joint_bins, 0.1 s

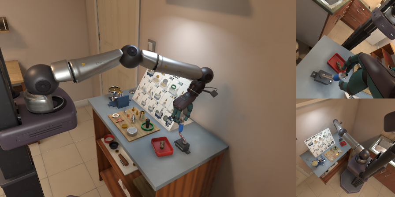R joints 9 81 -46 31 34 109 157, 591 -231 154, 5 -1 -100, -99 15 -5, 30, tips 14 24 124, 24 69 125, 6 68 125, -10 42 61, -22 40 55. Torso joints 834. Base. Camera -29 -757 713, 53 69 -49, 81 -58 6

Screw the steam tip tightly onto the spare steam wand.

128 125 128 128 127 131 127 81 128 128 128 128 128 128 128 128 128 128 128 129 129 127 129 128 128 128 128
